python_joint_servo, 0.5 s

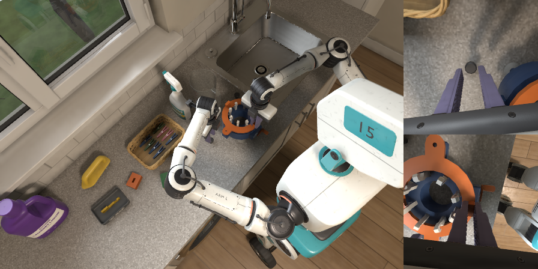R joints 105 14 -89 99 105 -92 -15, 389 0 123, 0 0 -100, -98 -18 0, 11. L joints 110 34 -112 95 -74 79 80, 484 166 64, 0 0 -100, 41 -91 0, 29. Torso joints 376. Base. Camera 39 439 1211, 37 -20 -91, -60 -79 -8
right.servo_j([1.826, 0.242, -1.559, 1.728, 1.827, -1.607, -0.265])
right.gripper.move(0.011)
left.servo_j([1.923, 0.597, -1.948, 1.657, -1.292, 1.382, 1.400])
left.gripper.move(0.029)
torso.move(0.376)
base.move(0.000, 0.000, 0.000)

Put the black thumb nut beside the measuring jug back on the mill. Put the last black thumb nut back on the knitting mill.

right.servo_j([1.813, 0.242, -1.567, 1.737, 1.813, -1.596, -0.259])
right.gripper.move(0.000)
